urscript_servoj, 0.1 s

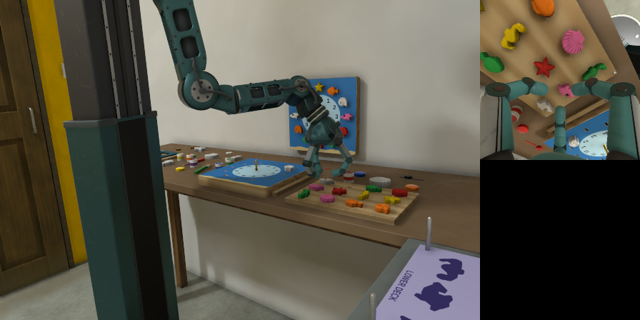R joints -39 2 91 -26 -63 -135, 391 200 57, 0 1 -100, -100 -1 0, 41, tips 0 -29 137, 25 14 136, -25 14 136. Torso joints 811. Base. Camera 523 -734 325, -36 90 -22, 93 36 -6
servoj([-0.6854, 0.0407, 1.5941, -0.4609, -1.1032, -2.3631])
rq_move(184)
set_thumb([0.000, -0.029, 0.137])
set_index([0.025, 0.014, 0.136])
set_middle([-0.025, 0.014, 0.136])
set_torso([0.811])
set_base([0.000, 0.000, 0.0000])

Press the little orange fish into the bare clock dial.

servoj([-0.5110, 0.0633, 1.5658, -0.3576, -1.0243, -2.5667])
set_index([0.024, 0.014, 0.136])
set_middle([-0.024, 0.014, 0.136])
set_base([0.000, 0.000, 0.0001])
